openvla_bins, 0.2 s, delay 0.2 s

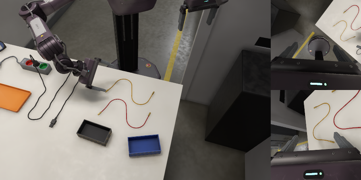R -132 -58 921, 76 23 61, -32 95 4, 110. L 228 -252 756, 0 58 82, -96 24 -17, 110. Camera 823, 0 -58 -82

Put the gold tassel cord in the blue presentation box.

168 126 138 105 105 92 255 128 128 128 128 128 128 255
